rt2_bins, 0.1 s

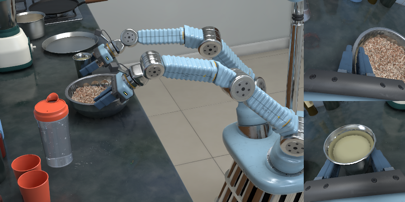R 774 -234 49, 90 -1 -43, -1 -100 0, 65. L 768 136 81, 80 -21 -56, -15 -98 15, 15. Camera 937 1619 876, -20 -86 -48, -96 26 -6

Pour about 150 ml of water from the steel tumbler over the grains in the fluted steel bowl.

0 128 128 135 128 128 128 105 128 128 128 128 128 128 255
